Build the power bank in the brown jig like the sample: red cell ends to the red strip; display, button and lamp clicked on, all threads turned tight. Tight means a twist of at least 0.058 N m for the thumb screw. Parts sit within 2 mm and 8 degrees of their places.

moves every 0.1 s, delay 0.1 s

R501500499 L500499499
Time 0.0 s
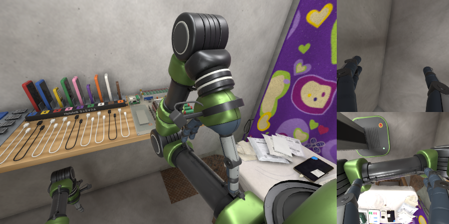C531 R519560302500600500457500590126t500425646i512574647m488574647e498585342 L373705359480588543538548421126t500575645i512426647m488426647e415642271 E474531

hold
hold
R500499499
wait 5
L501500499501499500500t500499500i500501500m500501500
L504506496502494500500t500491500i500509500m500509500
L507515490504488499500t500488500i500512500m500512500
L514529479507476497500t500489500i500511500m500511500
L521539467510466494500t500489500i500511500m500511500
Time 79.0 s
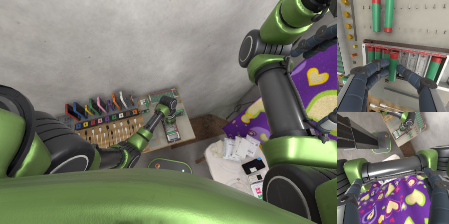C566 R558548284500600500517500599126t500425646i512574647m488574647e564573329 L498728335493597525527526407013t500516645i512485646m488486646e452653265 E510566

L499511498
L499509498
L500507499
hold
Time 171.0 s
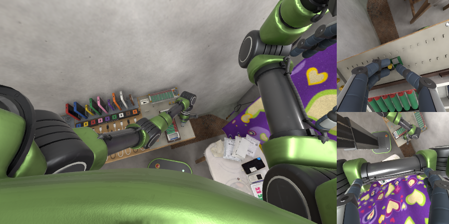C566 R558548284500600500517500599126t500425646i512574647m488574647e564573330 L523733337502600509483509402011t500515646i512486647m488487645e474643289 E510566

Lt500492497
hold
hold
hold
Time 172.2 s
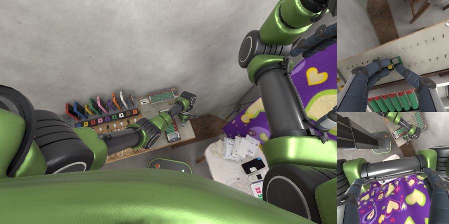C566 R558548284500600500517500599126t500425646i512574647m488574647e564573330 L523733337502600509483510402011t500515646i512486647m488487645e473643289 E510566

hold
hold
hold
hold
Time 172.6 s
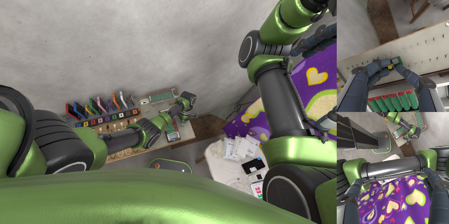C566 R558548284500600500517500599126t500425646i512574647m488574647e564573330 L523733337502600509483510402011t500515646i512486647m488487645e473643289 E510566

hold
L494518495497500500500
L495515496498500500500
L496511497
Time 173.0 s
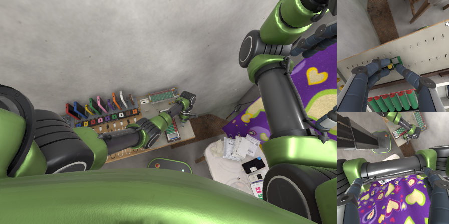C566 R558548284500600500517500599126t500425646i512574647m488574647e564573330 L523733337501600510482510402011t500515646i512486647m488487646e473644289 E510566

L497509497499500500500t500492497
L498507498t500498499
L498505498499500500500t500505502m500486506
L499503498t500506503
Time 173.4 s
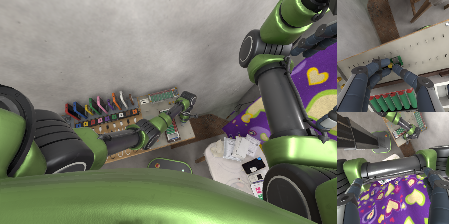C566 R558548284500600500517500599126t500425646i512574647m488574647e564573329 L523732336501599510482510402005t500510644i512486647m488489648e473644287 E510566

L499503499t500505502m500485505
L499503499m500485504
L499503500
Lm500486503
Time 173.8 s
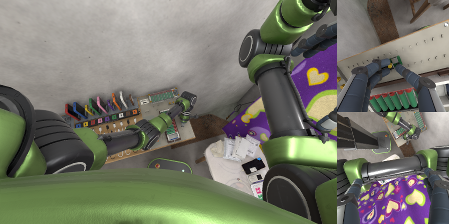C566 R558548284500600500517500599126t500425646i512574647m488574647e564573329 L523732336501600510483510402012t500515646i512486647m488484649e473644287 E510566

L499503500500500500500m500489502
Lm500493501
Lm500497500
L498503498m500500499
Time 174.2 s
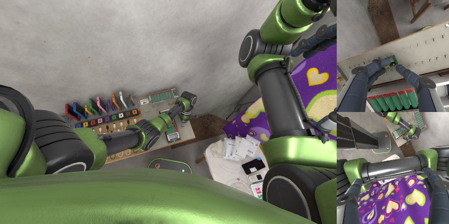C566 R558548284500600500517500599126t500425646i512574647m488574647e564573329 L523732336501599510483510402016t500515646i512486647m488477650e472644286 E510566

L498503498m500502499
Lm500504499
Lm500507499
Lm500508498
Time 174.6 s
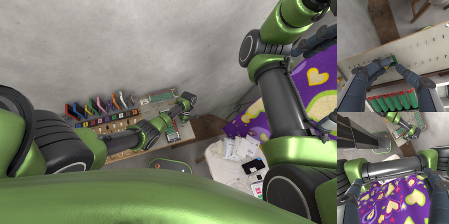C566 R558548283500600500517500599126t500425646i512574647m488574647e564573329 L523732336501599510483510402016t500515646i512486647m488478649e472644286 E510566

Lm500510498
Lm500509498
Lm500508498
Lm500506498
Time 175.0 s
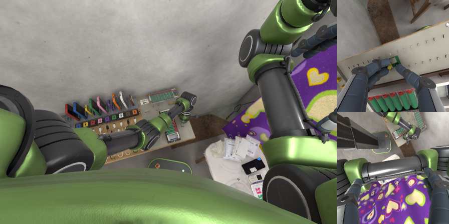C566 R558548283500600500517500599126t500425646i512574647m488574647e564573329 L523733336501599510483510402011t500515646i512486647m488487646e472644286 E510566

hold
hold
hold
hold
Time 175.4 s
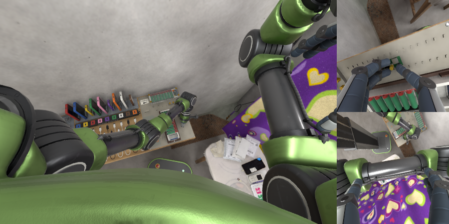C566 R558548283500600500517500599126t500425646i512574647m488574647e564573329 L523733335501600510483510402010t500515646i512486647m488489645e472644286 E510566

Lm500500501
Lm500499501
hold
Lm500498501
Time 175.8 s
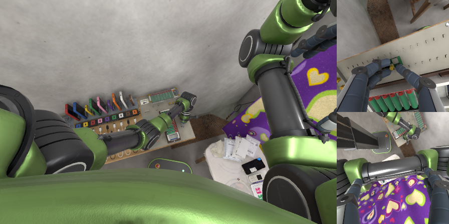C566 R558548283500600500517500599126t500425646i512574647m488574647e564573329 L523733335501600510483510402010t500515646i512486647m488489646e473644286 E510566

Lm500497501
hold
Lm500496501
Lm500496501
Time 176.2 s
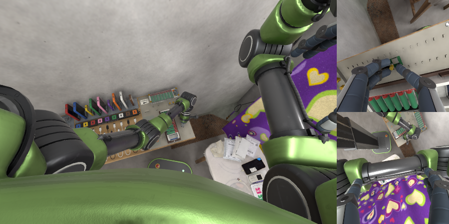C566 R558548283500600500517500599126t500425646i512574647m488574647e564573329 L523733335501600510483510402010t500515646i512486647m488489646e473644286 E510566

Lm500495502
hold
Lm500495502
hold
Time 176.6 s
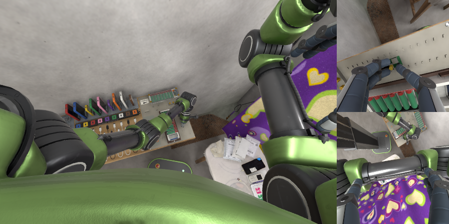C566 R558548284500600500517500599126t500425646i512574647m488574647e564573329 L523733335501600510483510402011t500515646i512486647m488488646e473644286 E510566

Lm500495502
Lm500494502
hold
Lm500494502
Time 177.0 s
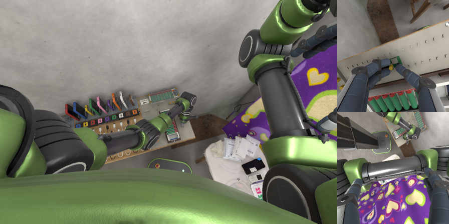C566 R558548284500600500517500599126t500425646i512574647m488574647e564573329 L523733335501600510483510402011t500515646i512486647m488487646e473644286 E510566

hold
hold
hold
hold
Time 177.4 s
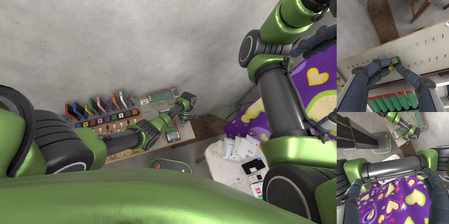C566 R558548284500600500517500599126t500425646i512574647m488574647e564573329 L523733335501600510483510402011t500515646i512486647m488487646e473644286 E510566

hold
Lm500494502
hold
hold
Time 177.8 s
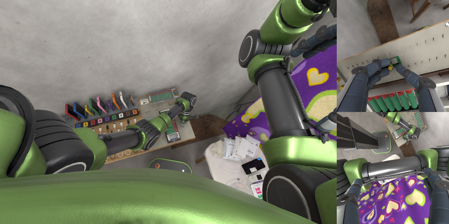C566 R558548284500600500517500599126t500425646i512574647m488574647e564573329 L523733335501600510483510402012t500515646i512486647m488486646e473644286 E510566

hold
hold
hold
hold
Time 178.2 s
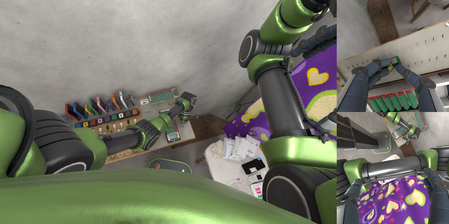C566 R558548284500600500517500599126t500425646i512574647m488574647e564573329 L523733335501600510483510402012t500515646i512486647m488486646e473644286 E510566

Lm500496503
hold
hold
Lm500495502
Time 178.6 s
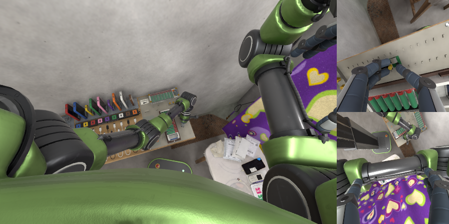C566 R558548284500600500517500599126t500425646i512574647m488574647e564573329 L523733336501600510483510402011t500515646i512486647m488487647e473644286 E510566

hold
hold
hold
hold
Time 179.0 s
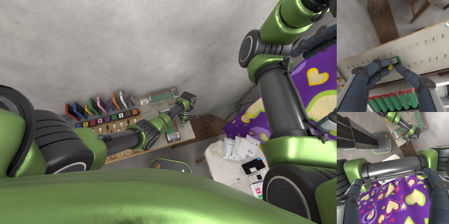C566 R558548284500600500517500599126t500425646i512574647m488574647e564573329 L523733336501600510483510402011t500515646i512486647m488487647e473644286 E510566

Lm500495501
hold
hold
hold
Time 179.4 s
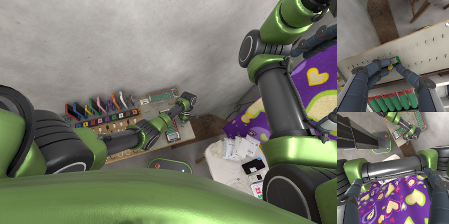C566 R558548284500600500517500599126t500425646i512574647m488574647e564573329 L523733336501600510483510402012t500515646i512486647m488486646e473644286 E510566

hold
hold
hold
hold
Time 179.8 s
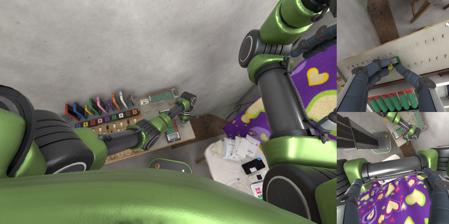C566 R558548284500600500517500599126t500425646i512574647m488574647e564573329 L523733336501600510483510402012t500515646i512486647m488486646e473644286 E510566

Lm500496502
L499500500
L499497500
L499493501
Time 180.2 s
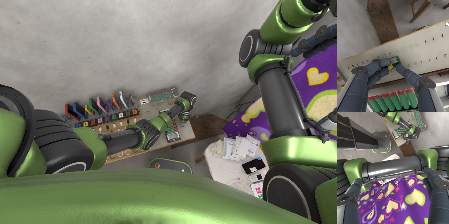C566 R558548284500600500517500599126t500425646i512574647m488574647e564573329 L523733336501600510483510402012t500515646i512486647m488485647e472644286 E510566

L499489501m500497501
L500486500500501500500m500502499
L499488499500504500500m500503499
L499490499502511499500m500503499
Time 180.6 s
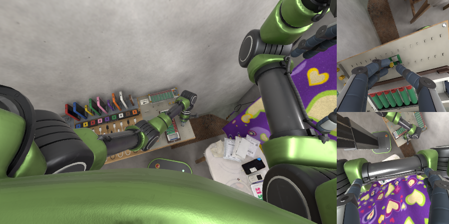C566 R558548283500600500517500599126t500425646i512574647m488574647e564573328 L523729336501600510481510402013t500515646i512486647m488484647e472645285 E510566

L499494498506524497500
L498496498509536497500
L498498498508546499500
L498499498506550502500
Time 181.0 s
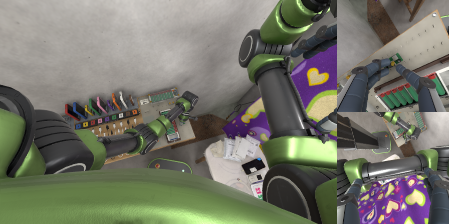C566 R558548283500600500517500599126t500425646i512574647m488574647e564573328 L523727336509598516449518416012t500515646i512486647m488486647e470647281 E510566

L499499499503552506500
L499499499499553510500
L500499499494553513500
L500499500490550514500
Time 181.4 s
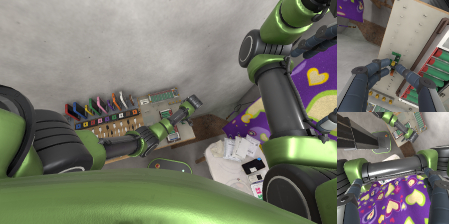C566 R558548284500600500517500599126t500425646i512574647m488574647e564573329 L523727336507599508405509469012t500515646i512486647m488486647e473646280 E510566

L500500499491542511500
L499499499494531506500
L499499498498518503500
hold
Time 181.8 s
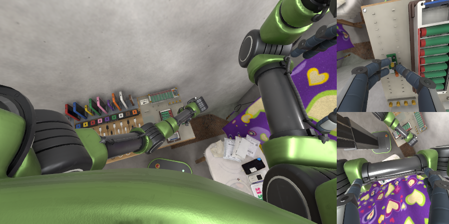C566 R558548283500600500517500599126t500425646i512574647m488574647e564573328 L522727335500600500400500501012t500515646i512486647m488486647e477644282 E510566

L499499499500502500500
hold
hold
hold
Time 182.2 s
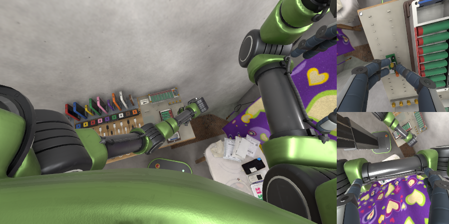C566 R558548283500600500517500599126t500425646i512574647m488574647e564573329 L523727336500600500400500503012t500515646i512486647m488486647e477644282 E510566

hold
hold
hold
hold
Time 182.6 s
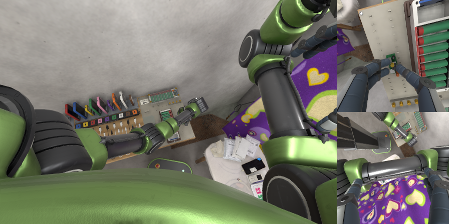C566 R558548283500600500517500599126t500425646i512574647m488574647e564573328 L522727336500600500400500503012t500515646i512486647m488486647e477644282 E510566

hold
L499503500
L500506500
L500509501
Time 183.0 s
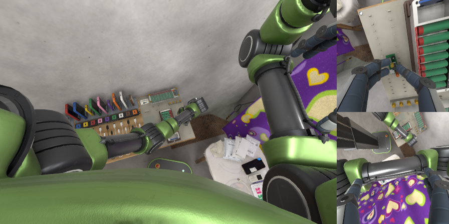C566 R558548283500600500517500599126t500425646i512574647m488574647e564573329 L523729336500600500400500503012t500515646i512486647m488486647e478643282 E510566

L500510500
L500510500
L499509500
L499506500
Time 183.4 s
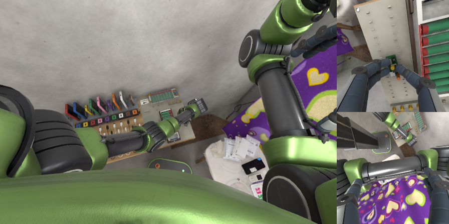C566 R558548283500600500517500599126t500425646i512574647m488574647e564573328 L523732336500600500400500503012t500515646i512486647m488486647e480642284 E510566

L499504499
L499502499
hold
hold
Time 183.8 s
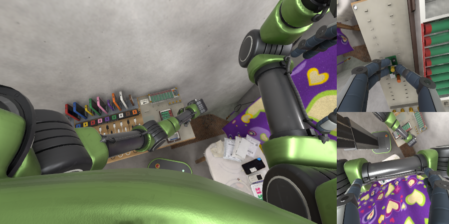C566 R558548283500600500517500599126t500425646i512574647m488574647e564573328 L523733336500600500400500503012t500515646i512486647m488486647e480642284 E510566

hold
hold
hold
hold
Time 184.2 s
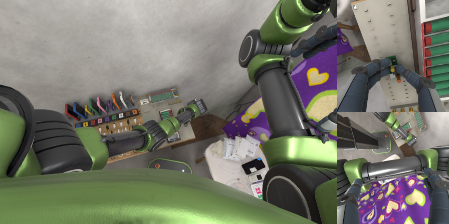C566 R558548283500600500517500599126t500425646i512574647m488574647e564573329 L523733336500600500400500503012t500515646i512486647m488486647e480642284 E510566

L498499499
hold
hold
hold
